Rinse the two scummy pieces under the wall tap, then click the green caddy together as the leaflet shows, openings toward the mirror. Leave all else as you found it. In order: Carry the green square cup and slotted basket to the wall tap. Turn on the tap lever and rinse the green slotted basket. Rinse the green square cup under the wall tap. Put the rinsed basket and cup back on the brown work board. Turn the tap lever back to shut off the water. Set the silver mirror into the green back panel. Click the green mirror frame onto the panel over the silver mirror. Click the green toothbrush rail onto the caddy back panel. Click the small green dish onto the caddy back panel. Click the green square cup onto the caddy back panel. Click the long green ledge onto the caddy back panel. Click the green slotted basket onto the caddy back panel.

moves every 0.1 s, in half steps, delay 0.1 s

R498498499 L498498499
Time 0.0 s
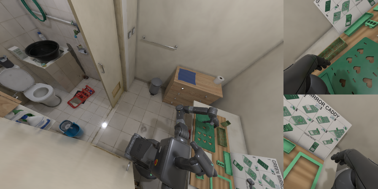C557 R691715186500600500591500458096t515488623i521606624m504606625r487607622l472604602e620687135 L699734316500600500409500542096t515512623i521394624m504394625r487393622l472396602e634741357

R496494498 L498494499
R496482498e496478505 L496482498e504494495
R496466500e490460506 L496466498e505482494
R496450500e487442509 L496452498e503466493
R496444500501500498500e487438509 L496444500501500498500e502454496
R496436498e486434511 L498434499e505446498
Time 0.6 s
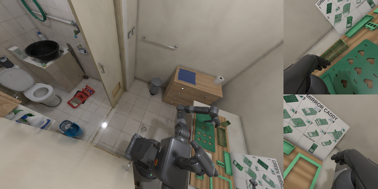C557 R690708186500600500591500458096t515488623i521606624m504606625r487607622l472604602e618678137 L699727316500600500409500542096t515512623i521394624m504394625r487393622l472396602e635734356

R499442497e489440510 L498440499e503448499
R499446497500500500500e491442509 L499444497e503450499
R499452497e493446510 L499450497e498454499
R499452497e494448508 L499452497e498454499
R499454497e497450507 L499452497e498456499
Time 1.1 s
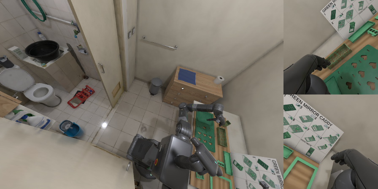C557 R690695186500600500591500458096t515488623i521606624m504606625r487607622l472604602e615664138 L699714316501600500409500542096t515512623i521394624m504394625r487393622l472396602e636722356

R499454497e497450507 L499454497e499456497
R498454499e497450507 L499452497e502456496
R499456497e497450505 L499454497e502458496
R499456497e497450505 L498452499e502458496
R499458497e498452504 L498456499499500502500e502460496
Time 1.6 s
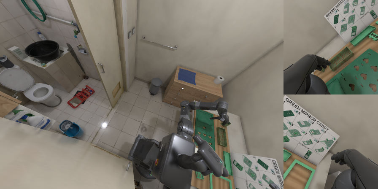C557 R690684186500600500591500458096t515488623i521606624m504606625r487607622l472604602e614652139 L699703316501600500409500542096t515512623i521394624m504394625r487393622l472396602e636711356

R498460499e500456504 L499460497e501464494
R498470499e501460503 L499470497e500474491
R498482499e501474503 L499482497e500488491
hold
hold
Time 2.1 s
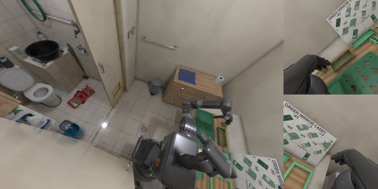C557 R691678186500600500591500458096t515488623i521606624m504606625r487607622l472604602e614644139 L699696315500600500409500542096t515512623i521394624m504394625r487393622l472396602e636706354

hold
R496496498500500500500
hold
B500501500
B500505501
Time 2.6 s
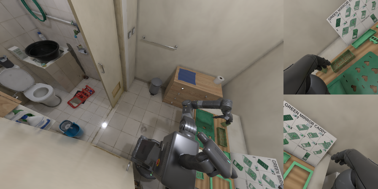C557 R691678186500600500591500458096t515488623i521606624m504606625r487607622l472604602e614645139 L699696315500600500409500542096t515512623i521394624m504394625r487393622l472396602e636706354

B500512501
B500519502
B500526503
B500533504
B500539504
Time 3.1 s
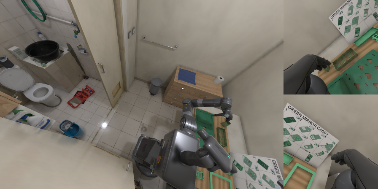C557 R694678194500600500591500458096t515488623i521606624m504606625r487607622l472604602e619645150 L702696324500600500409500541096t515512623i521394624m504394625r487393622l472396602e640706364

B500544504
B500548505
B500553506
B500556507
B500558506
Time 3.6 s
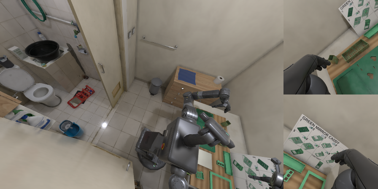C557 R706678219500600500592500460096t515488623i521606624m504606625r487607622l472604602e632645174 L711696349500600500408500540096t515512623i521394624m504394625r487393622l472396602e648706389

B500560506
L496496498 B500561506
B500561507
B500560507
B500559507
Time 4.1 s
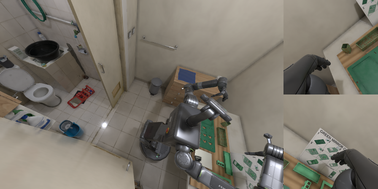C557 R720678251500600500593500462096t515488623i521606624m504606625r487607622l472604602e646645204 L722696381500600500407500538096t515512623i521394624m504394625r487393622l472396602e658706420

B500556506
B500553505
B501548505
B501544505
B500538505
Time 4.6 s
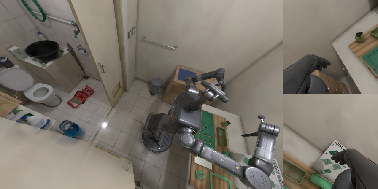C557 R730678277500600500593500464096t515488623i521606624m504606625r487607622l472604602e656645225 L730696407500600500407500536096t515512623i521394624m504394625r487393622l472396602e664706441

B500532504
B500526503
B500519502
B500512501
hold
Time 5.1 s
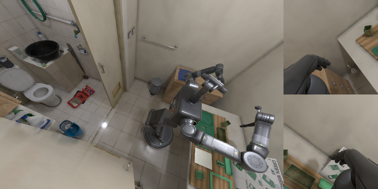C557 R736678293500600500594500465096t515488623i521606624m504606625r487607622l472604602e663645240 L735696424500600500406500535096t515512623i521394624m504394625r487393622l472396602e669706457

hold
hold
hold
hold
hold
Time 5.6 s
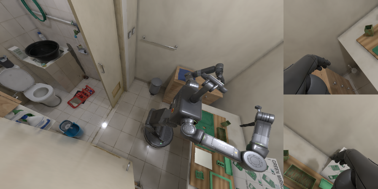C557 R737678294500600500594500465096t515488623i521606624m504606625r487607622l472604602e664645242 L735696424500600500406500535096t515512623i521394624m504394625r487393622l472396602e669706458

hold
R495502502504500500500
R493508510513500501500
R489516524524502505500
R487520538534502507500e504518495
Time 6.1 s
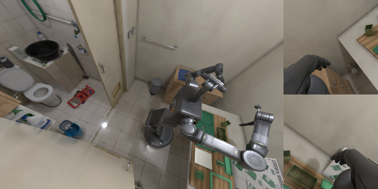C557 R736679296499600505594502465096t515488623i521606624m504606625r487607622l472604602e664647241 L735696424500600500406500535096t515512623i521394624m504394625r487393622l472396602e669706458

R484524552544504510500e502526490
R478522565554506512500e501530487
R471520575565510517500e502540486
R464512580573514523500e501548483
R458502584582518532500e501556483
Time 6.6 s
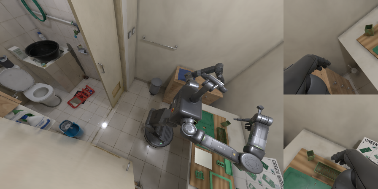C557 R731684312490589545590527466096t515488623i521606624m504606625r487607622l472604602e664654238 L735696424500600500406500535096t515512623i521394624m504394625r487393622l472396602e669706458

R455486587590522538500e495558478
R455468582597526548500e494564480
R455450572601530558500e491572478
R460432556606532570500e488574479
R469418534609534582500e482578478
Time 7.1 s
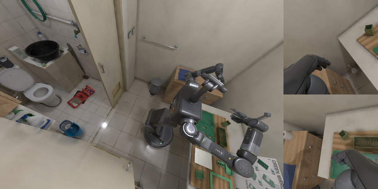C557 R722678332483535592569571486096t515488623i521606624m504606625r487607622l472604602e663666233 L735696424500600500406500535096t515512623i521394624m504394625r487393622l472396602e669706458

R481410507610534594500e475582477
R494402480614532605500e470586479
R510412451616528614500e465588481
R527424424618522624500e461586484
R548442403621516628500
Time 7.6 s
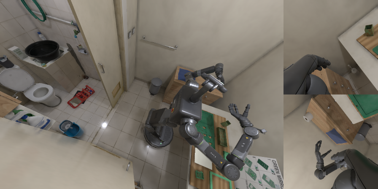C557 R721651331527442576496579562096t515488623i521606624m504606625r487607622l472604602e655689227 L735696424500600500406500535096t515512623i521394624m504394625r487393622l472396602e669706458

R573460388623514629500
R588484382624512627500
R595514379623510624500
R588550382624508622500
R580582387627506620500
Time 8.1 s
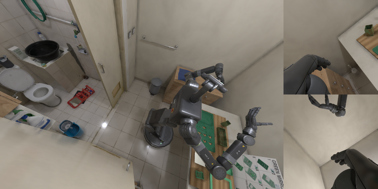C557 R740646305589458518472480594096t515488623i521606624m504606625r487607622l472604602e650701227 L735696424500600500406500535096t515512623i521394624m504394625r487393622l472396602e669706458

R564610397628506618500e480556519
R544630412628506613500e477552516
R523642427621510605500e476546513
R506644436602518597500e476542513
R489628439567526583500
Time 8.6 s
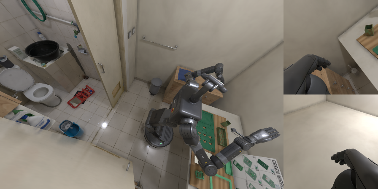C557 R755680281586548517545413518096t515488623i521606624m504606625r487607622l472604602e643715231 L735696424500600500406500535096t515512623i521394624m504394625r487393622l472396602e669706458

R473610434532530568500e478516499
R462598431508530559500e479508492
R453586431497528554500e483504490
R446576437493524552500e485500489
R440570441494522550500e485500489
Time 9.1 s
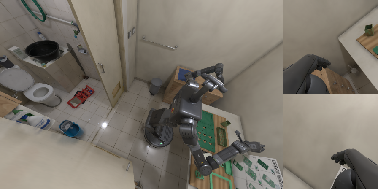C557 R746706266555583513584447486096t515488623i521606624m504606625r487607622l472604602e638718229 L735696424500600500406500535096t515512623i521394624m504394625r487393622l472396602e669706458

R438562449496520547500e486500491
R437554455496518542500e486500491
R437546459495516539500e488500492
R439540465496514536500e490498493
R444532469496512531500e490498493
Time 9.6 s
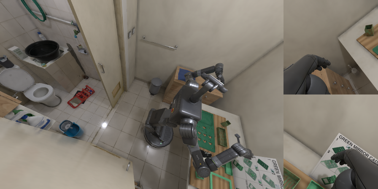C557 R730721254523597504594479473096t515488623i521606624m504606625r487607622l472604602e635718227 L735696424500600500406500535096t515512623i521394624m504394625r487393622l472396602e669706458

R450526474498510528500e492498494
R457520478498508523500e495500497
R464516483498506519500
R473510487498504514500
R480506491498504510500
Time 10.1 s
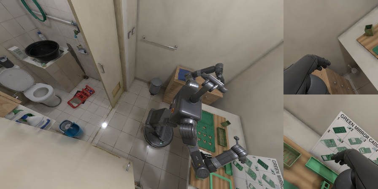C557 R720727249505600501594496467096t515488623i521606624m504606625r487607622l472604602e633718226 L735696424500600500406500535096t515512623i521394624m504394625r487393622l472396602e669706458

hold
R495500497
hold
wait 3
R498498495
hold
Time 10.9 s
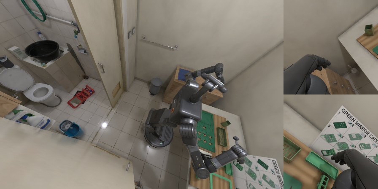C557 R717728248500600500594500465096t515488623i521606624m504606625r487607622l472604602e632718225 L735696424500600500406500535096t515512623i521394624m504394625r487393622l472396602e669706458

hold
hold
L507508475500506500500t500498501i500502501m500502500r500502500l500501501e492484512
L519520451500512500500t500493501i500507501m500508500r500508500l500505503e492474516
L532536422500518500500t500489501i500511501m500512500r500512500l500508504
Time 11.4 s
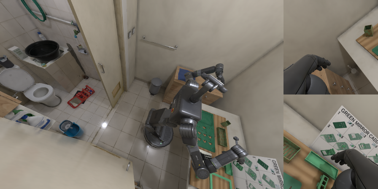C557 R717727248500600500594500465096t515488623i521606624m504606625r487607622l472604602e632718225 L737698421499600500407499538096t515509624i521398625m504397625r487396622l472397603e668703459

L542544407500522500500t500488500i500513500m500512500r500512500l501508504
L546550398498524499500t500488500i500511500m500512500r500512500l501508504e536470495
L544550397499524497500t500493501i500503500m500502500r500506500l500506503e543472489
L544550397499526497500t501471498i500514500m500509499r500505500l500507502e553488476
L546548398499526497500t500497500i500503500m500504500r500503500l500502501e565514456
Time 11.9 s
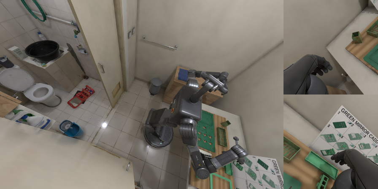C557 R717728248500600500594500465096t515488623i521606624m504606625r487607622l472604602e632718225 L746709400499600501415499553068t515493625i521411626m504410625r488411622l472409608e674697459

L548550394496526498500t501482497i500510499m500508499l500501500e573548430
L550554384496526498500t499511500i500496500m500500501
L551556378498528499500
L551556378501530498500l500499499
L551558378501530498500t500505500m500499500l500499499
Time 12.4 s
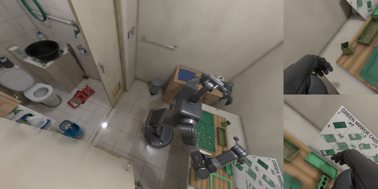C557 R717728248500600500594500465096t515488623i521606624m504606625r487607622l472604602e632718225 L760723372499600500431499572060t515490624i521415626m504415626r488414622l473416610e694708438

L552558381499530497500l500499499
L552558381499530497500l500499500
L552558381499528497500l498495498
L550556384499528497500
L544548397499524497500l499498499
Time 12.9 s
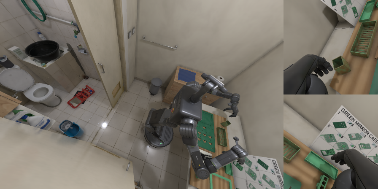C557 R717728247500600500594500465096t515488623i521606624m504606625r487607622l472604602e632718225 L773738344499600500450499587062t515491624i521415626m504415626r488414622l473416611e706713412

L535538417499520497500l500499499
L524530439499516497500l500499499
L517520459498510499500l499495498
L508508479498506499500
hold
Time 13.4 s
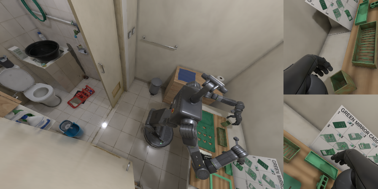C557 R717728247500600500594500465096t515488623i521606624m504606625r487607622l472604602e632718225 L779745331499600500460500592062t515491624i521415626m504415626r488414622l474417611e710711398

hold
Ll500499499
R497498501
Ll500499499
Ll498494498
L497496501l498493498
hold
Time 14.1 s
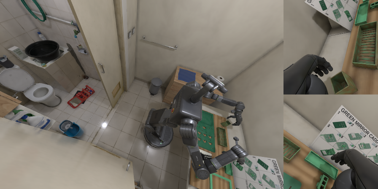C557 R717728247500600500594500465096t515488623i521606624m504606625r487607622l472604602e632718225 L779745330500600499461500592062t515491624i521415626m504415626r488414622l473416611e710711397

hold
Ll500499499
hold
Ll500499499
L498504499l499494498
L498514495
L497528492503500499500
L498536490l500499500
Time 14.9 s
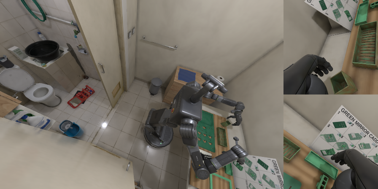C557 R717728247500600500594500465096t515488623i521606624m504606625r487607622l472604602e632718225 L779747330500600499461500592062t515491624i521415626m504415626r488414622l474416611e710712396

L499538493
L497536496l499499499
L497528501l499498499
L497520501
Ll500499499
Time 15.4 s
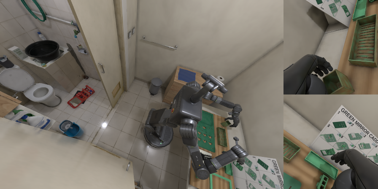C557 R717728247500600500594500465096t515488623i521606624m504606625r487607622l472604602e632718225 L779755328500600501461499592062t515491624i521415626m504415626r488414622l474418611e709714394

L497502501l499495498
hold
hold
hold
R515510520t500504501i500496501m500496500r500496500l500497502 Lt500495500i500504500m500505500r500504500l499497499
R532522544m500495500r500495500 Lr500505500l499498499
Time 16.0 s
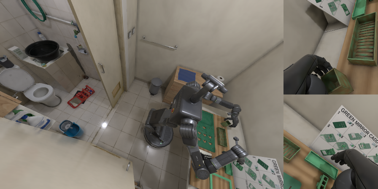C557 R717728247500600500594500465096t515488623i521605624m504606625r487607622l472604602e633718226 L779756328500600501461499592061t515491624i521415626m504415626r488414622l474416611e708714394

R554538572t500504501i500495501m500495500r500495500l500497502 Lt500495500i500504500m500505500r500505500l499498499
R567548587500500500500t500503501i500498501m500499500r500496500l500497501 Lt500496500i500505500m500505500r500505500l499497498
R577556598t500513502i500493501m500498500 Lt500496500i500505500m500506500r500505500l499496498
R583560605t500502500i500498500m500498500l501500500 Lt500496500i500505500m500506500r500505500l499496498
R584560608500498500500t500512502i500495501m500496500l500501500 Lt500501500i500506500m500502500r500505500l499492498
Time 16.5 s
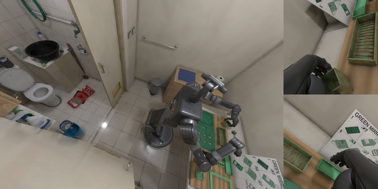C557 R732739266500600500594500465084t515499626i521596627m504601625r488599622l472599605e647722241 L779756329500600501461499592047t515485624i521423626m504423626r488423622l473418611e708714394

R582560607t500495499i500503499m500499500l500501500 Li500506500r500505500
R575554595l500499501 Lt500494499i500503499m500503499r500506500
R564546581 Lt501482497i500505498m500505498r500504500
R548534562 Lt502473495i500509498m500507498r500503499
R534524545 L496492498t502472494i500512498m500507498r500504499l500501500
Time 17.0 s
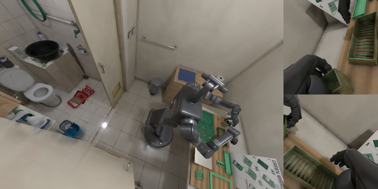C557 R750752289499600500594501466088t515496625i521599625m504599625r488599622l472599605e660722261 L779756329500600501461500592044t515484624i521426625m504425625r487429622l472410609e708714394

R518512522 L496470498i499514498m500509498
R504504506 L497440501498498499500t501475494i499515497
L494408513492488494500m500510498l500502500
L487384527486476487500
L481374544480462482500
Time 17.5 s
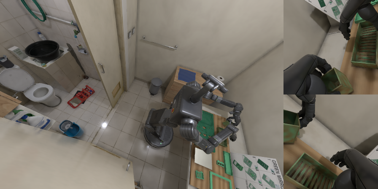C557 R754755293499600500594501466089t515495625i521599625m504599625r488599622l472599605e662722264 L779744330503600497457503590043t516482624i521425626m504425626r487431621l472413609e708713401

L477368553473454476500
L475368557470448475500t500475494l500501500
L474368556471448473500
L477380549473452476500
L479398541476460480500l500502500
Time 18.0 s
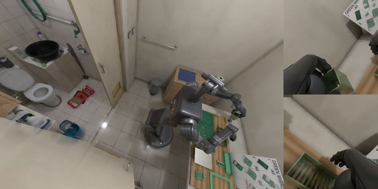C557 R753754293499600500594501466089t515495625i521599625m504599625r488599622l472599605e661722264 L775714342527595482430532564043t515482624i521425625m504425626r487431621l472414609e702715419

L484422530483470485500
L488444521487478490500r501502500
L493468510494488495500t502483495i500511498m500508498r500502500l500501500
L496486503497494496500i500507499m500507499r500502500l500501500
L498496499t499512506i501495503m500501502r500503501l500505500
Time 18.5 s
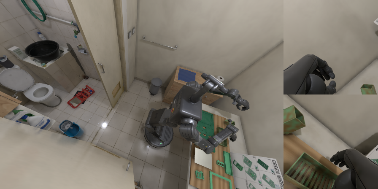C557 R753755293499600500594501466089t515495625i521599625m504599625r488599622l472599605e662722264 L773699348540589478423546544002t516456618i520442622m504436623r488434621l472417609e700716421

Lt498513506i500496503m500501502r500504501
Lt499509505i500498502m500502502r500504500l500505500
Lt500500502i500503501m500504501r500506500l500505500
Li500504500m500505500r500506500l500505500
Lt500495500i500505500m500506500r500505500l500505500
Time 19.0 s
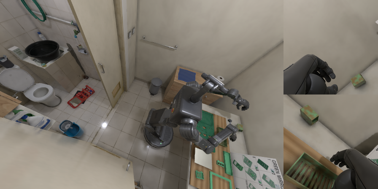C557 R753754293499600500594501466089t515495625i521599625m504599625r488599622l472599605e662722264 L773699348541589478423546544012t515466624i521440625m504440626r488439622l472423609e700716421

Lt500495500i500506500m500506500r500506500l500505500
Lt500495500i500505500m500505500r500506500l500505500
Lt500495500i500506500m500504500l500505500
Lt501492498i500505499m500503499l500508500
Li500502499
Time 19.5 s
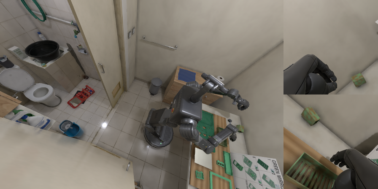C557 R753755293499600500594501466089t515495625i521599625m504599625r488599622l472599605e662722264 L773699348541589478423546544000t515459625i521447626m504449626r488449622l472432609e700716421

Lt500506500i501488502m500494501r500503497l501505500
Lt500524503i502465503m500475504r502513484l504512495
Lt499537502i503452500m501462504r503517463l507521480
Lt501540499i502461497m502457499r502508455l507522462
Lt501529496m502472497r500498467l503510461
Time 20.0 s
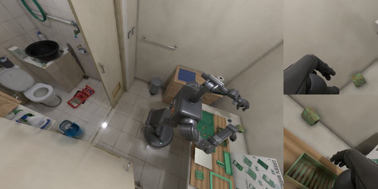C557 R753755293499600500594501466089t515495625i521599625m504599625r488599622l472599605e662722264 L773699348541589478423546544056t514487627i523412629m504419630r490466593l478456595e700716421

Lt501519496i500487496m502485497
Lm501492498r500498496l499498490
Ll500500496
Lr500500498l500501497
R496502498 Lr500498497
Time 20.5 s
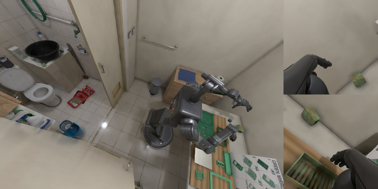C557 R753755293499600500594501466089t515495625i521599625m504599625r488599622l472599605e662722264 L773699348541589478423546544096t515512623i523399626m506394625r490461569l479461562e700716421

R495510496 Ll500500499
R494522493501502498500 Lr500499499
R494532493
R495536496
R495536497
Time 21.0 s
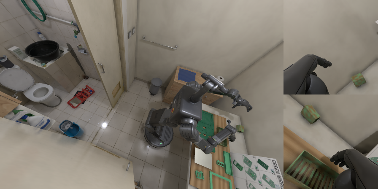C557 R753758292500600500594500465089t515495625i521599625m504599625r488599622l472599605e660723264 L773699348541589478423546544096t516512623i523398626m506394625r490460566l479461560e700716421

R496528498
R498520499
R497510501
R497504501
hold
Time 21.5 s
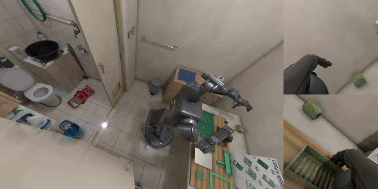C557 R753765292500600500594500465089t515495625i521599625m504599625r488599622l472599605e658725265 L773699348541589478423546544096t516512623i523398626m506394625r490460566l479461560e700716421

hold
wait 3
R496496500
hold
hold
hold
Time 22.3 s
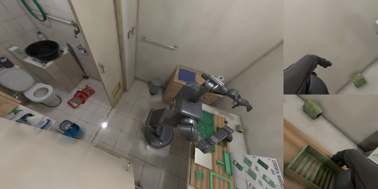C557 R753765292500600500594500465089t515495625i521599625m504599625r488599622l472599605e658725265 L773699348541589478423546544096t516512623i523398626m506394625r490460566l479461560e700716421

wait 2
Rt500502500i500497500m500497500r500497500 L510510489507496499500t499492501i501501500m500503500
Rt500504500i500495500m500495500r500495500l500499501 L524526478517494497500t499486501i501507500m500509500
Ri500495500m500495500r500495500 L540544466526490497500t500484501i500508500m500512500
R499498497t500503500i500495500m500495500r500495500l500497501 L553556458533488496500t500489500i500506499m500512500
Rt500503500i500495500m500495500r500495500l500495502 L560564453538486494500t500494500i500508499m500511500
R498496499t500503500i500495500m500495500r500495500l500495502 L563568450541486493500t500494500i500500499m500502500l500500499
